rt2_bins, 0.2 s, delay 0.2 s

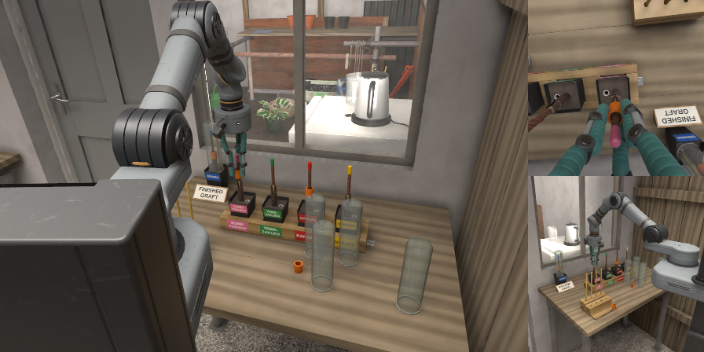R 652 -66 192, 0 0 -100, -38 93 0, 21. Base. Camera -339 -234 723, 87 8 -48, 6 -100 -5

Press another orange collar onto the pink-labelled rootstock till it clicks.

0 128 128 125 128 128 128 253 128 128 128
